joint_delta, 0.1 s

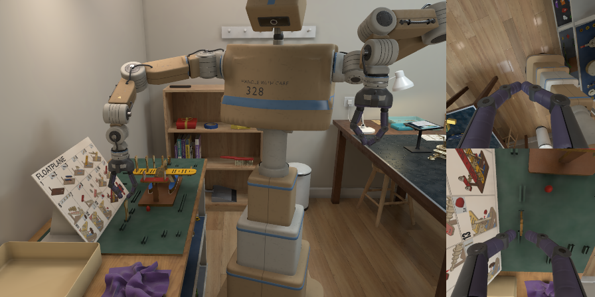R joints 82 57 -115 77 -57 3 3, 370 -486 115, 0 0 -100, -30 95 0, 13, tips 0 -15 146, 0 14 146. L joints 131 46 -115 115 -83 27 -115, 347 320 393, 0 0 -100, 0 -100 0, 0, tips 0 9 145, 0 -5 146. Torso joints 610. Base. Camera 1321 240 667, -90 -32 -31, -33 94 -1

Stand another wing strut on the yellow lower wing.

R480490499482518501496505t500498500i500503501 L499499499498500500499501t500498499i500504498 B500500500
